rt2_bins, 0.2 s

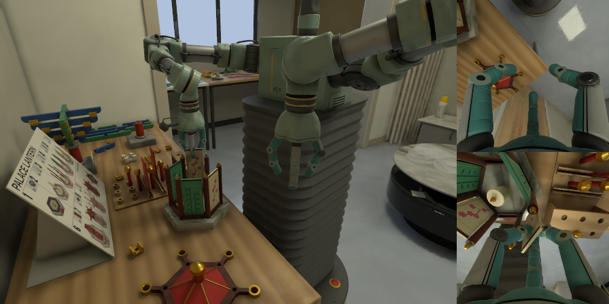R 398 -138 169, -1 -1 -100, -57 -82 2, 0, tips 0 -9 145, 5 6 144, -5 5 145. L 367 242 241, 0 0 -100, -92 39 0, 62, tips 0 39 147, 33 -20 147, -34 -19 147. Base. Camera 799 552 532, -57 -71 -41, -78 63 -2

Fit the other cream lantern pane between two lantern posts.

0 132 134 127 128 128 128 193 128 128 128 128 128 128 128 128 128 128 128 128 128 128 128 144 128 128 128 128 128 128 128 128 128 128 128 128
